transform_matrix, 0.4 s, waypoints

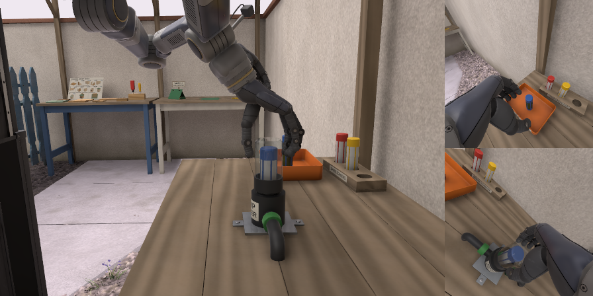R 455 -4 1006, -1 -1 -100, 99 15 -2, 58, tips 15 10 125, 21 83 126, 4 83 125, -13 83 121, -27 86 109. L 476 316 1113, 44 -21 -87, -43 -90 0, 56, tips 15 -12 124, 21 -82 125, 4 -82 125, -12 -83 122, -27 -85 109. Base. Camera 371 -661 1156, -1 98 -22, 100 0 -2
right matrix: -0.150 0.989 -0.014 0.455 0.989 0.150 -0.014 -0.004 -0.012 -0.016 -1.000 1.006; gripper: 0.058; thumb: 0.015 0.010 0.125; index: 0.021 0.083 0.126; middle: 0.004 0.083 0.125; ring: -0.013 0.083 0.121; little: -0.027 0.086 0.109
left matrix: 0.790 -0.426 0.441 0.476 -0.373 -0.905 -0.206 0.316 0.487 -0.001 -0.874 1.113; gripper: 0.056; thumb: 0.015 -0.012 0.124; index: 0.021 -0.082 0.125; middle: 0.004 -0.082 0.125; ring: -0.012 -0.083 0.122; little: -0.027 -0.085 0.109
base: 0.000 0.000 0.000

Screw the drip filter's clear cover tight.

right matrix: -0.753 0.657 -0.015 0.455 0.657 0.753 -0.012 -0.005 0.004 -0.019 -1.000 1.007; little: -0.027 0.085 0.109
left matrix: 0.790 -0.426 0.441 0.476 -0.373 -0.905 -0.206 0.316 0.486 -0.001 -0.874 1.113; index: 0.021 -0.083 0.125; ring: -0.012 -0.082 0.122; little: -0.027 -0.084 0.109
